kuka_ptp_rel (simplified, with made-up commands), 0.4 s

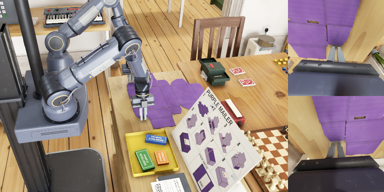R joints -16 63 1 99 -54 44 -26, 445 -96 779, 0 -25 -97, 100 2 0, 9. L joints -4 53 -10 106 -55 33 -40, 442 245 781, 0 24 -97, -100 -1 0, 7. Torso joints 536. Base. Camera 190 -1141 1764, 19 76 -62, 98 -21 3

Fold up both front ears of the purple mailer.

R: PTP_REL {A1 6.08, A2 -2.89, A3 3.88, A4 2.51, A5 0.38, A6 -5.44, A7 -3.59}
R: GRIP(9.4)
L: PTP_REL {A1 8.50, A2 -2.77, A3 6.55, A4 0.19, A5 4.60, A6 -1.89, A7 -9.10}
L: GRIP(8.6)
